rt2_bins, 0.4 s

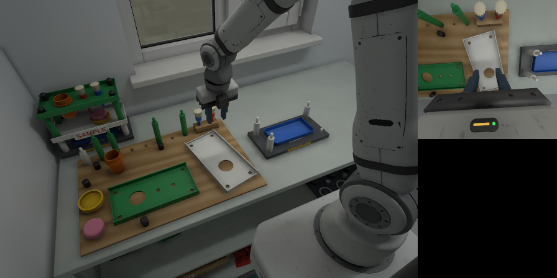R 497 142 184, 14 -1 -99, 2 -100 1, 38. Base. Camera -70 375 674, 68 -25 -69, -38 -92 -5

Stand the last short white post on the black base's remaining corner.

0 153 199 128 128 112 132 168 128 128 128
